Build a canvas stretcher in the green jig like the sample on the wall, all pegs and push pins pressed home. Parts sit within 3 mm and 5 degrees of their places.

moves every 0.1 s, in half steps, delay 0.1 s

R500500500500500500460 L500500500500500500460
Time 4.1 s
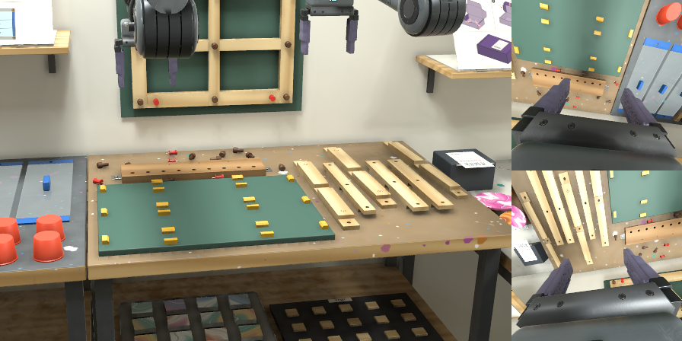C519 R542579676500600500402500480094e579543596 L446590641500600500402500480094e466546554

R512510489500500500460 L510504502500502500460
R532524470500502500460 L524512502500504500460
R555540450 L541520502500506500500
R568550438500502500500 L551524504500506500460
R574556430500504500460 L559528507500508500460
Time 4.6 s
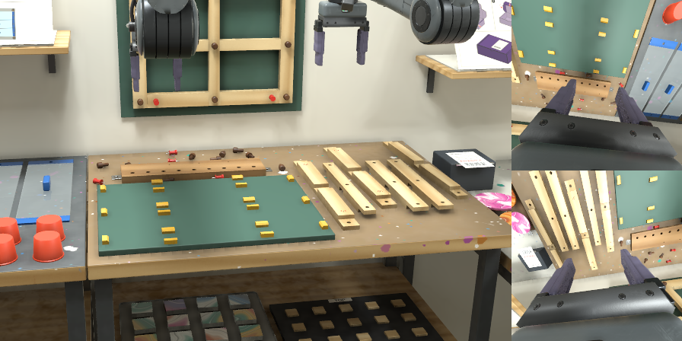C519 R550585669500600500402500481078e583545588 L453593642500600500401500484066e467546553

R578558428 L566532509500510500463
R580560427500504500500 L572534509500510500500
R580560427 L573532510501510499500
R580560424500504500500 L572532509501512499500
R578558425 L572532509500512500500
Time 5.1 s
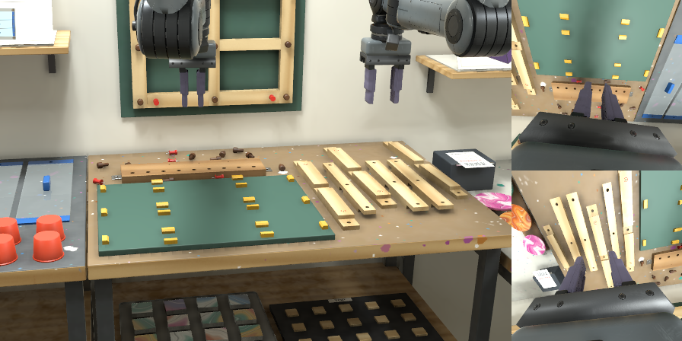C519 R571601648500600500401500484045e591545563 L471602644500600500400500493022e468546553

R578560425499504499500 L572532509500510500500
R580560427 L572532509500510500500
R581558426501504499500 L572534509501510499500
R580558427501504499500 L572534509501510499500
R578558428 L566530509500510500500
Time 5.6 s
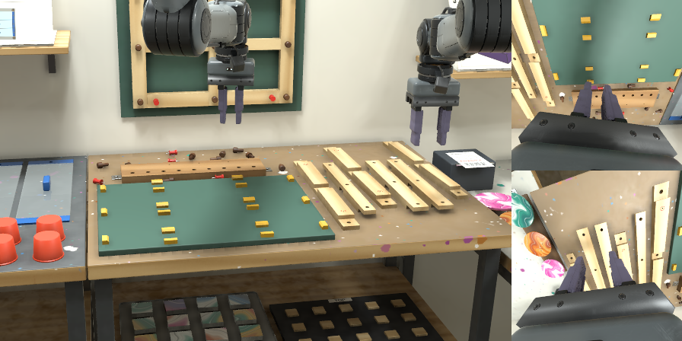C519 R593618627500600500401500488045e589540542 L491612646500600500400500503022e470546558

R574556432500502500500 L558526508500508500500
R564548439500504500500 L548520507501506499500
R552538450e509494486 L540516504499506499500
R533524468e523496489 L525510503
R516510488e514498495 L511504503
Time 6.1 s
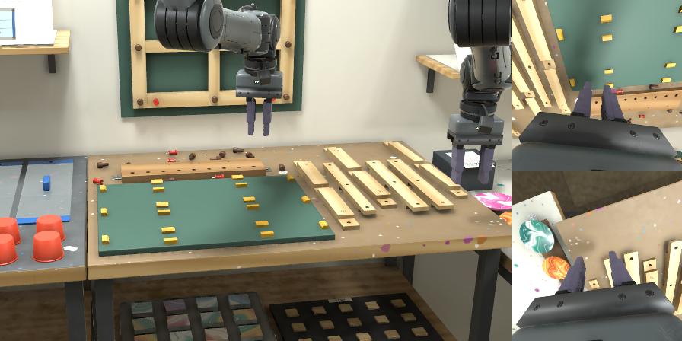C519 R610631611500600500400500490045e584536535 L505618648500600500400500510022e475545564

R500502497e504500499
L497500500
hold
B502503501
B508510503
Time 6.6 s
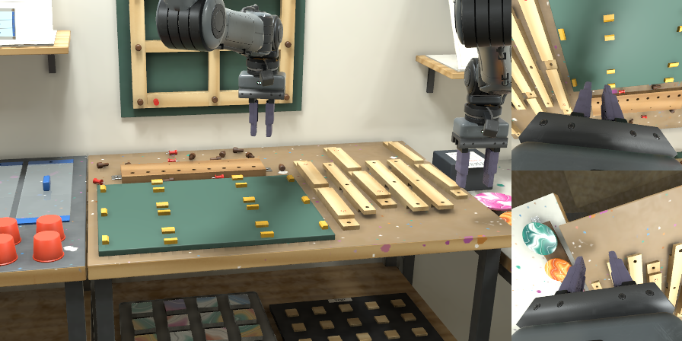C519 R611631610500600500400500490045e586536534 L506618648500600500400500510022e475545565

B515519505
B522529507
B528537509
B533543511
B537548513
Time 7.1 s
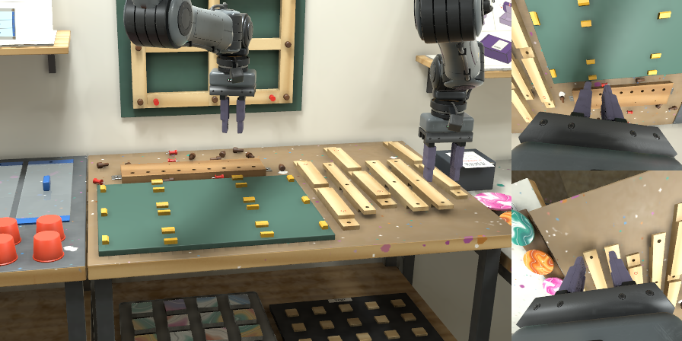C519 R593631620500600500401500488045e573536542 L487618655500600500400500507022e461545570

B538550513
B538550513
B537549513
B535546512
B531540510
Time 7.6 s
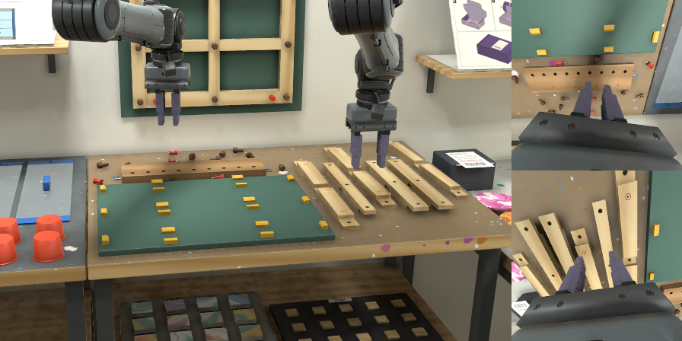C519 R558631638500600500402500483045e542536558 L450618667500600500400500502022e430545581

B525533509
B519524507
B512515504
hold
hold
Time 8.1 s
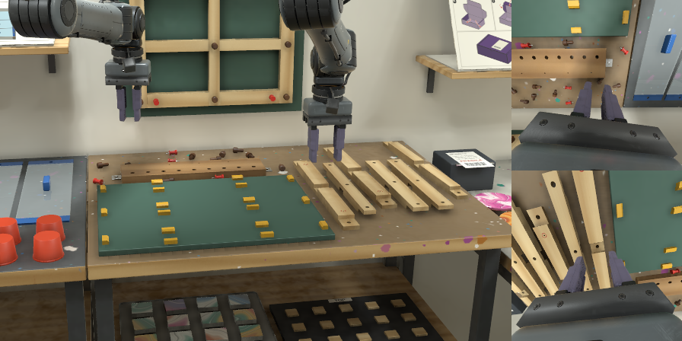C519 R540631647500600500402500480045e524536568 L431618673500600500400500500022e411545587

hold
hold
hold
hold
hold
R497530500
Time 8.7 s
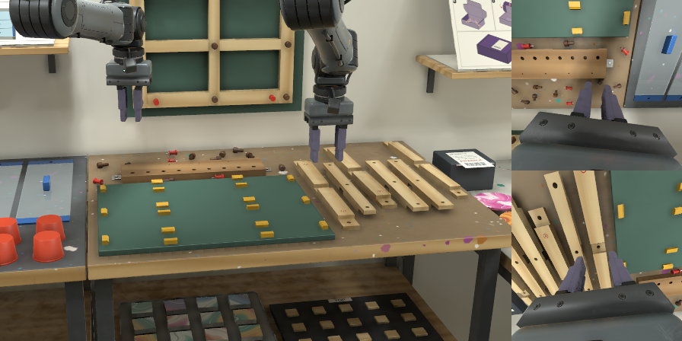C519 R541631646500600500402500480045e524536568 L432618673500600500400500500022e411545587

R496558501
R496568501
R496562501
R499552499
R500538500500500500460
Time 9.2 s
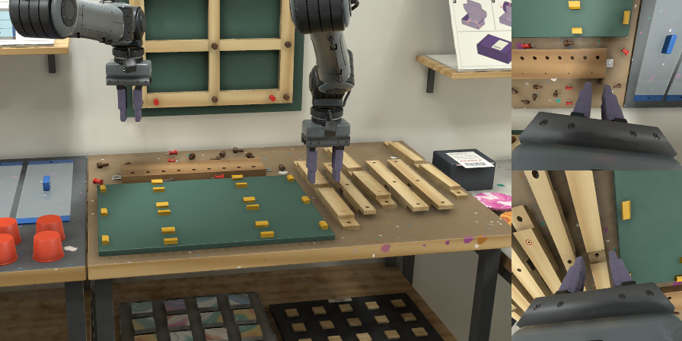C519 R540645646500600500402500480045e528539573 L432618673500600500400500500022e410545587

R500520500500500500460
R500506500500500500460
hold
R500500500500500500490
R500500500500500500490
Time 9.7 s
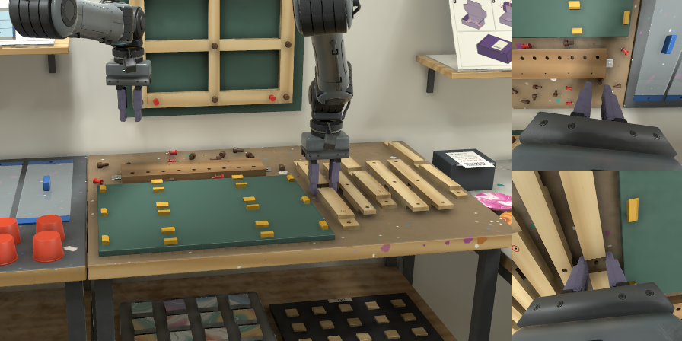C519 R540650646500600500402500480034e529540576 L432618673500600500400500500022e410545587

R500500500500500500490
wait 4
R500474500
R493448501500496500500
R463446502500476500500
R425458502500452500500
R399476505500434500500
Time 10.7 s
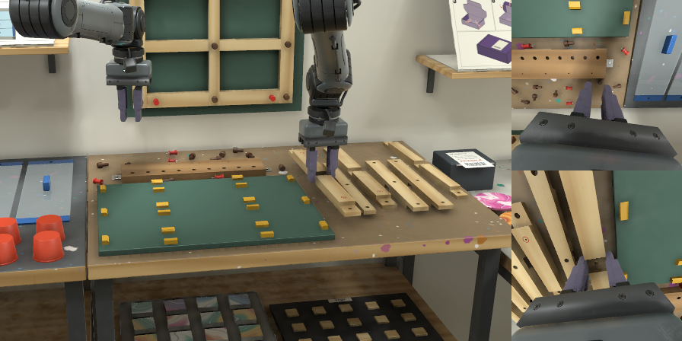C519 R537642647500600500404500473034e529538571 L432618673500600500400500500022e411545587

R388490504500426500500
R382498504500422500500
R380500501499422501500
R380500501499422501500
R381500503499422501500
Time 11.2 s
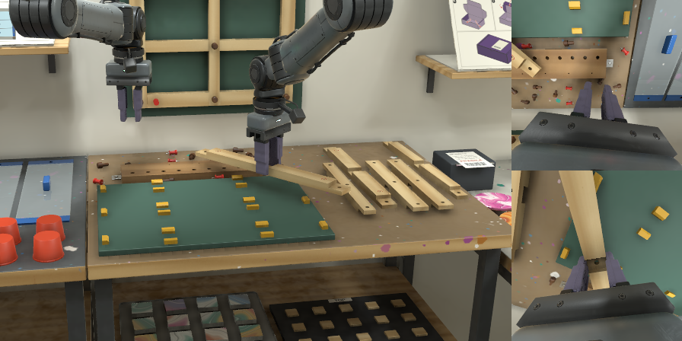C519 R506639648501600500443501418034e544538579 L432618673500600500400500500022e410545587

R381500503499422501500
R384502503500426503500
R405506502500438500500
R432510501500456500500
R463506502499476501500
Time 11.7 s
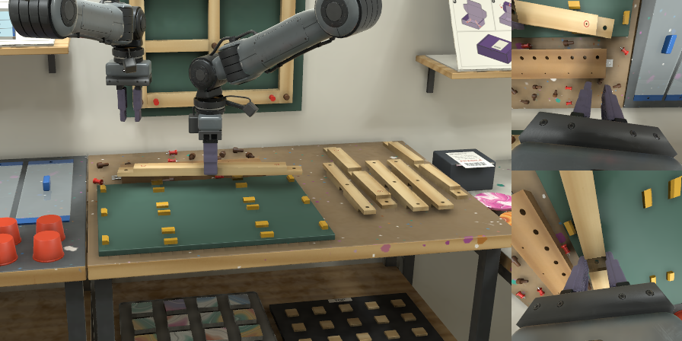C519 R476640649501600500510500400034e542544602 L432618673500600500400500500022e410545587

hold
hold
hold
R501508499501502499500
R504516499502502496500
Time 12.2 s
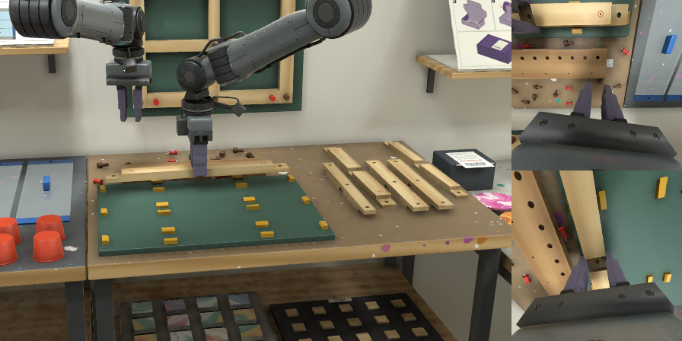C519 R472640649500600500520500402034e539545605 L432618673500600500400500500022e410545587

R503518500
R500516500501500499500
R500512500
R500508500
R496504501
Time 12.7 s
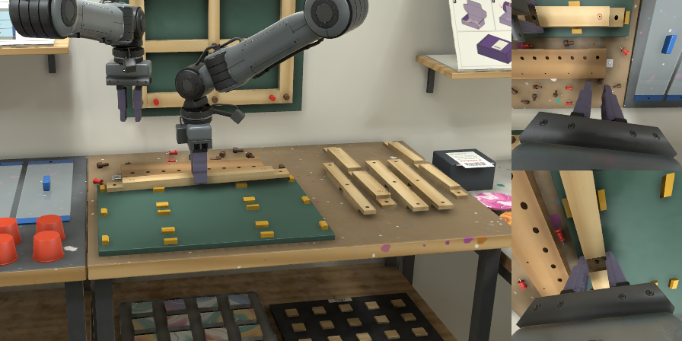C519 R472645649503600501519500402034e538545607 L432618673500600500400500500022e410545587

R494502500
R496502501500500500500
R497506503500500503500
R499506501
R499504501500500503500
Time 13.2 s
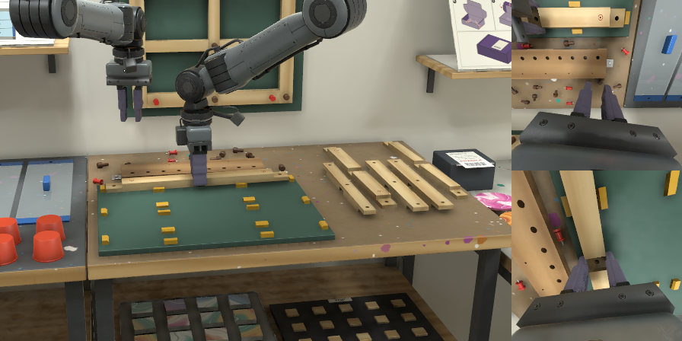C519 R472646649501600500520500402034e537545607 L432618673500600500400500500022e410545587

hold
hold
R499502501500500500511
hold
hold
hold
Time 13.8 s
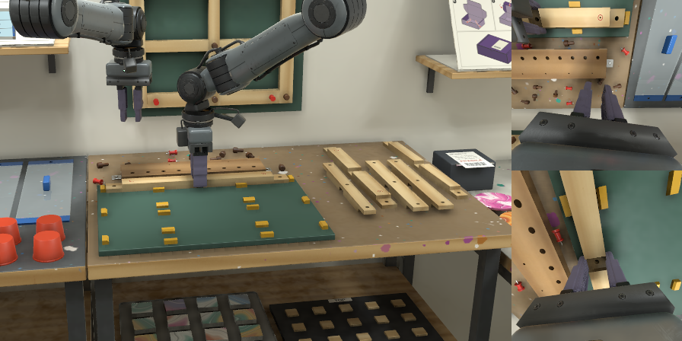C519 R472646649500600500520500402034e537545607 L432618673500600500400500500022e410545587

hold
hold
R503494500
R507468502500504500500
R520446506500510500500
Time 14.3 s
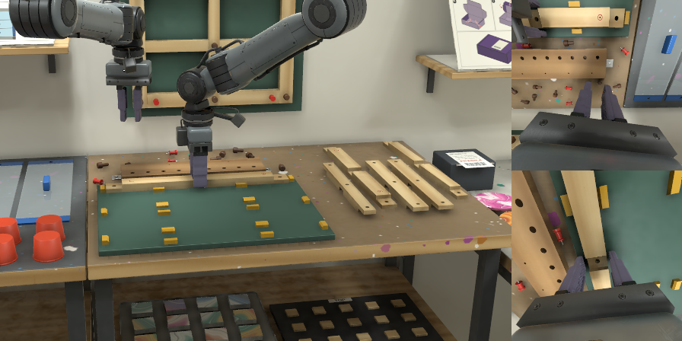C519 R472645649500600500519500402045e537545607 L432618673500600500400500500022e410545587

R560452517500530500500e532490447
R601472528500550500500e530486430
R624488534500558500500
R625496538500560500500
R622496538500562500500
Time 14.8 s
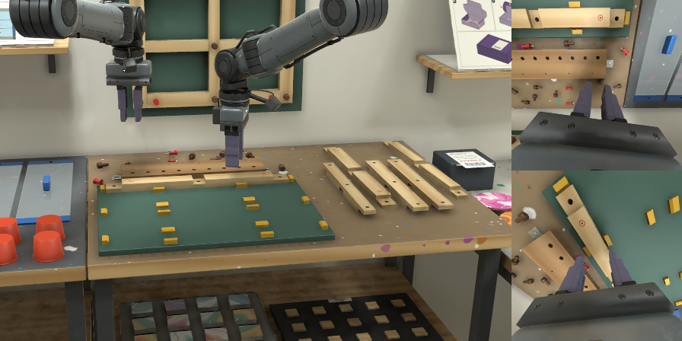C519 R494636656500600500481500402045e544542593 L432618673500600499400500500022e411545587

R625496535501562499500
R626498537501562499500
R626498537500562500500
R624496537499560499500
R625496535499560499500
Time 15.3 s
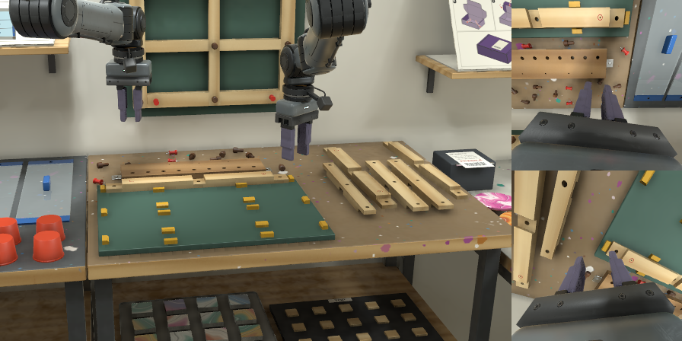C519 R529635665499600500430500429045e536542584 L432618673500600500400500500022e411545587

R626500537501562499500
R619504535501560499500
R597514529499548499500
R569522523499534499500
R536516512
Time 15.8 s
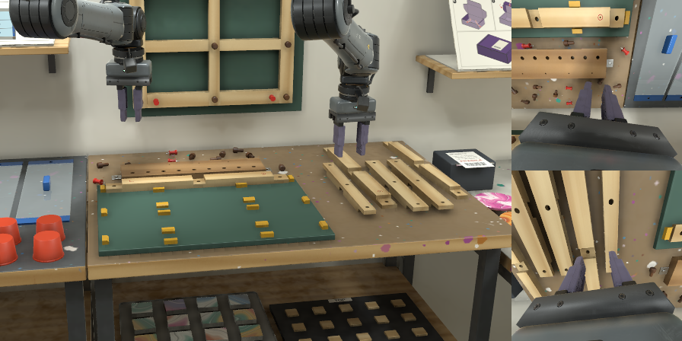C519 R558637673499600500404499473045e530545596 L432618673500600500400500500022e410545587

R513504505501504499500
hold
hold
R500518500
R501536499
